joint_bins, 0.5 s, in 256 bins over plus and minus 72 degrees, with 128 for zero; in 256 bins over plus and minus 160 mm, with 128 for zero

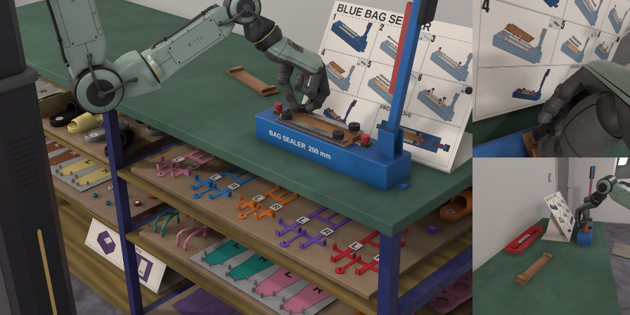R joints 23 0 116 -15 -82 23, 510 -221 89, 1 0 -100, 67 -74 1, 14, tips 16 38 148, 31 70 150, 9 71 149, -14 52 68. Torso joints 716. Base. Camera -673 -1318 795, 59 66 -46, 73 -68 -5

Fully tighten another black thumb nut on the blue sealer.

128 128 128 128 128 128 48 120 103 135 131 141 132 130 143 132 128 128 128 128 128 128 128
